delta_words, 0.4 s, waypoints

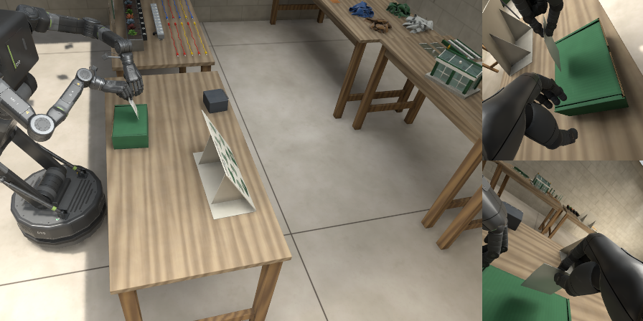R -440 1115 1525, 46 88 8, 88 -47 8, 0, tips 15 42 124, 17 53 125, 6 45 63, -10 43 56, -22 42 51. L -466 1173 1673, -2 100 3, -50 -3 86, 50, tips 15 -14 125, 21 -79 126, 4 -79 126, -12 -80 122, -27 -82 109. Base. Camera 1324, 6 70 72, 100 -9 0

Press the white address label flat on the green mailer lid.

R left 1 down 16 near 1 tipaway 0t503506498i501494498m500499501r500499500l501500501 L right 0t500500500r500500500l500500500
